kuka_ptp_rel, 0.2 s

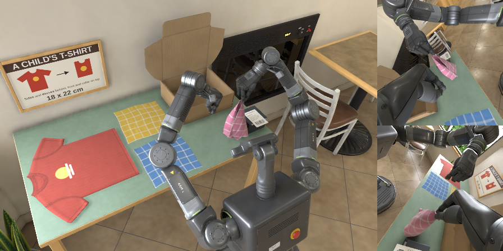R joints 133 40 -65 68 123 -107 -36, 528 -217 271, -1 -1 -100, 10 99 -1, 0, tips 15 42 126, 16 54 126, 6 45 63, -10 43 56, -22 41 51. L joints 134 11 -67 61 117 -91 -21, 531 -43 270, 0 0 -100, -8 100 0, 0, tips 9 -43 122, 21 -46 124, 6 -44 70, -10 -41 62, -21 -40 57. Torso joints 90. Base. Camera -236 574 1157, 59 -38 -71, -51 -86 4

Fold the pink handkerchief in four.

L: GRIP(0.3)
L: SET_little({little_x -0.2, little_y 0.0, little_z -1.3})
